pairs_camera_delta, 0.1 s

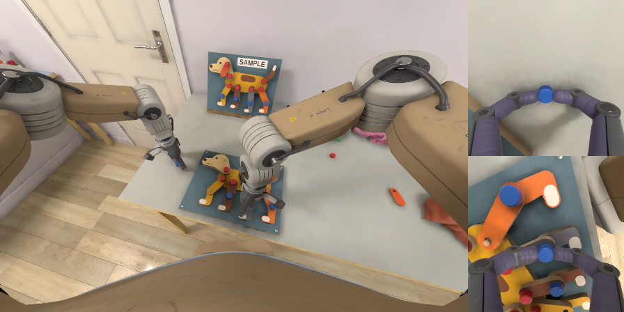R 54 160 520, 0 59 80, -61 64 -47, 15, tips 0 -16 129, 0 15 130. L -232 36 659, 0 59 81, -71 -57 42, 17, tips 0 16 131, 0 -17 132. Base. Head 0 53. Camera 551, 0 -59 -80

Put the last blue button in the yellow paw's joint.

R: position x=+0 y=+1 z=+2 grip=-15 thumb thumb_x=+0 thumb_y=+12 thumb_z=-6 index index_x=+0 index_y=-20 index_z=-13 | L: position x=-1 y=+2 z=+1 rotation rx=-0.2 ry=-0.1 rz=+0.0 grip=-14 thumb thumb_x=+0 thumb_y=+0 thumb_z=-4 index index_x=+0 index_y=+8 index_z=-6 | base forward=+0 left=+0 turn_left=+0.0 | head pan=+0.1 tilt=+0.0
